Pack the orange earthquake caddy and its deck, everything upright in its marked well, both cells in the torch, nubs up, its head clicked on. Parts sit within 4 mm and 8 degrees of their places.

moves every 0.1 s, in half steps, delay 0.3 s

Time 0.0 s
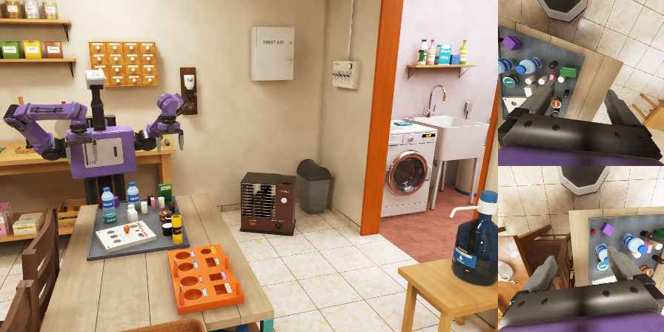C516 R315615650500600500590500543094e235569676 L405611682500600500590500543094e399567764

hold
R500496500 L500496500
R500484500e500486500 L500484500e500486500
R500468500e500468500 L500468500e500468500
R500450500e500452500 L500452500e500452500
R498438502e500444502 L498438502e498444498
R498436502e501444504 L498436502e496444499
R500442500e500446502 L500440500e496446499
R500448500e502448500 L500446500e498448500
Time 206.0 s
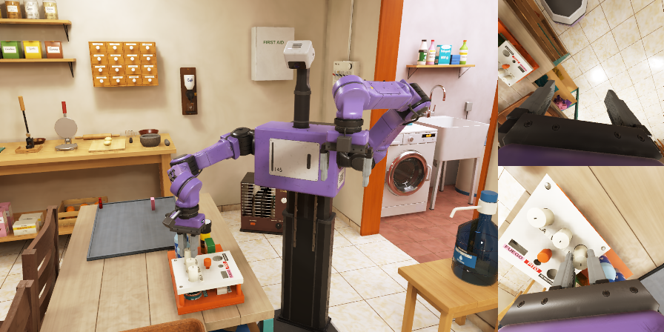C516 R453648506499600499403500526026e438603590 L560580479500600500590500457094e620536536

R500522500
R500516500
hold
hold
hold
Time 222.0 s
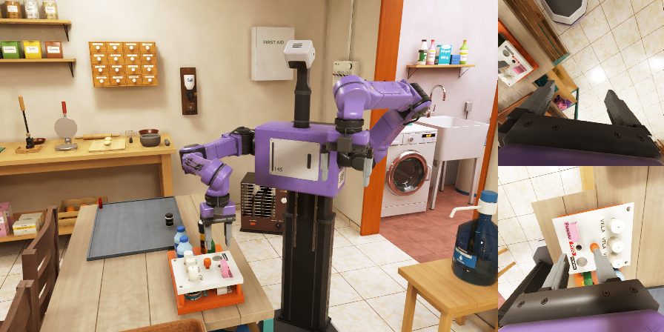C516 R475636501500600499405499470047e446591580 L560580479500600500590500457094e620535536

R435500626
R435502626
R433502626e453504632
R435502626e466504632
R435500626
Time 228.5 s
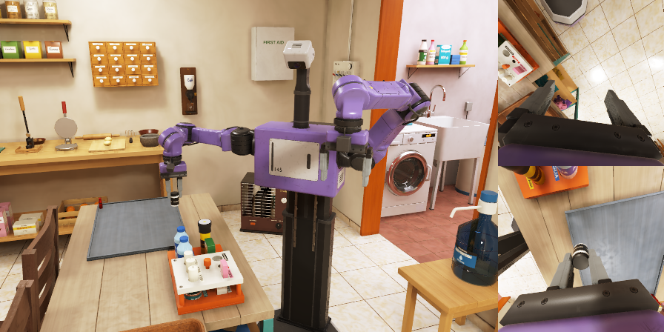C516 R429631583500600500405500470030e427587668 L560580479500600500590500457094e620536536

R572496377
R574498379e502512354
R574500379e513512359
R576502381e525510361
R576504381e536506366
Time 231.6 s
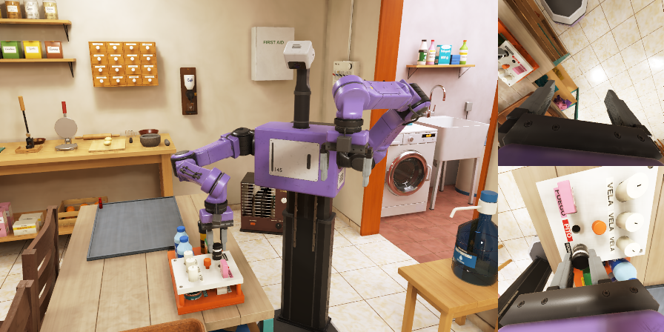C516 R474647512499600501405499470030e439599588 L560580479500600500590500457094e620536536

hold
hold
R500500500500500500510
hold
hold
hold
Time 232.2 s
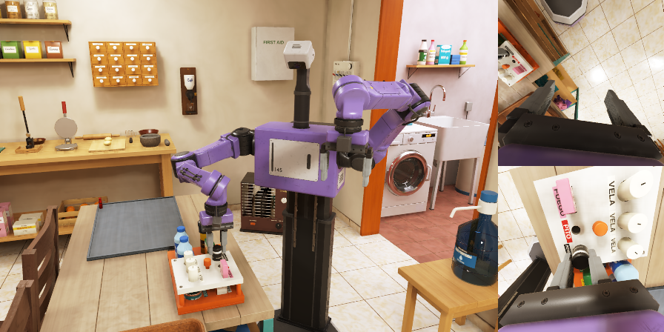C516 R474649512499600501405499470030e439600588 L560580479500600500590500457094e620536536

R500482500
R500450500
R500412500
R500382500e501440492
R488382514498504500500
R463404537498510498500
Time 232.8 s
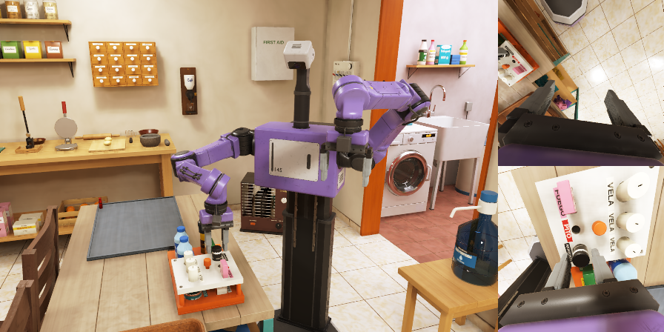C516 R474646512499600501405500470040e439599588 L560580479500600500590500457094e620536536

R434440566496518499497
R413470585494522497500
R402490596492524497497
R400500598494526499500
R400500598494526499497
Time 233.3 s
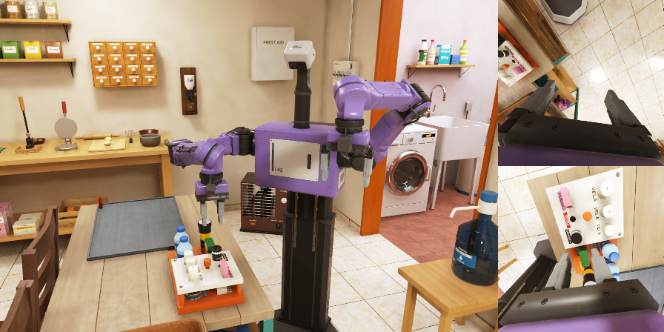C516 R469625517500600499403499475037e434589592 L560580479500600500590500457094e620536536

R400500598494526499500e461512630
R398502599492526499500e472512633
R399502601492528501500e482508636
R397502601494528501500
R398500599494526501500
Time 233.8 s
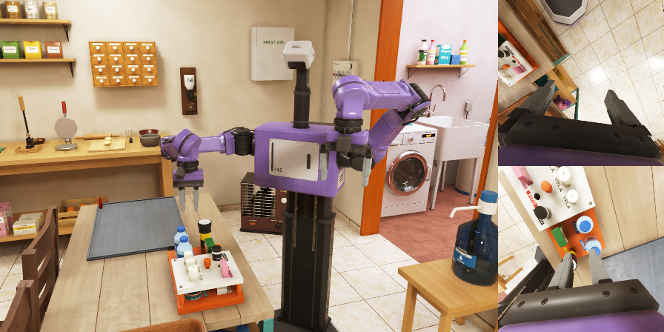C516 R448623537500600493400500493031e422590618 L560580479500600500590500456094e620536536

R400500598494526501500
R400500598492526501500
R398500599492526503500
R398500599492526503500
R398500599492526503500
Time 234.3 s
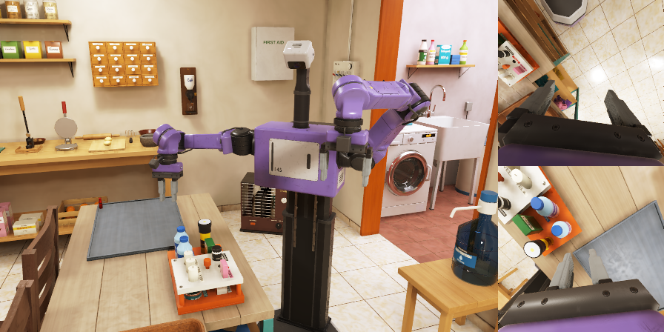C516 R427623558498599487401500512031e420590646 L560580479500600500590500457094e620536536

R398500599492526503500
R398498599492526503500e543480575
R398498599494526503500e541482567
R398500599494526503500e538484555
R398500599493526505500e535486546
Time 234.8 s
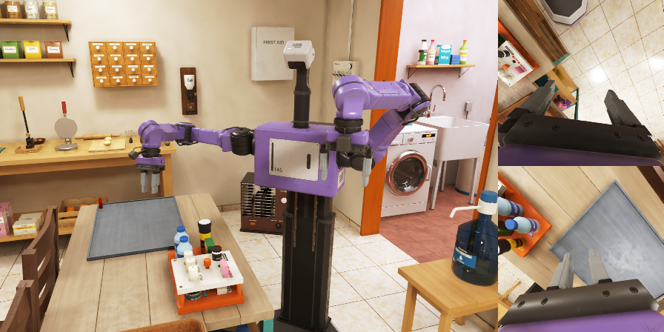C516 R405624578494598481405500531031e427586669 L560580479500600500590500457094e620536536

R398500599493526505500e532490540
R398498599493526505500e524494529
R398500599495526505500e517498520
R398500599495526505500e514500516
R398504599495526507500e510502511
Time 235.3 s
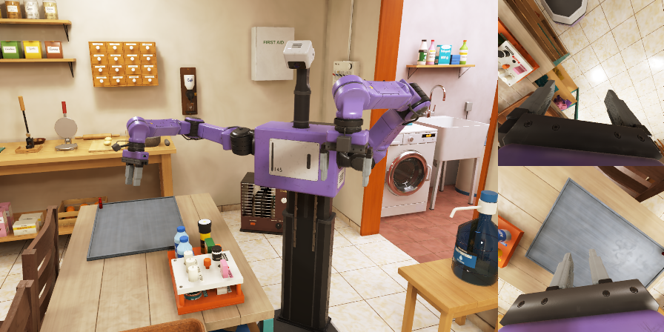C516 R383623599488597478413500549031e435582681 L560580479500600500590500457094e620536536

R398508599493526507500e503502504
R398512599495526507500
R398516599495526507500
R400524598495526507500
R400530596495526509500
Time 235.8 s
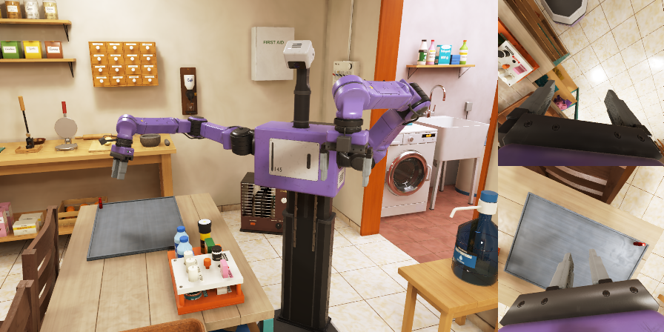C516 R361624620480595476424500564031e438582684 L560580479500600500590500457094e620536536

R404542594495524507500
R407556587497524506500
R418574578497520506500
R432590562499518506500
R453590543499512506500
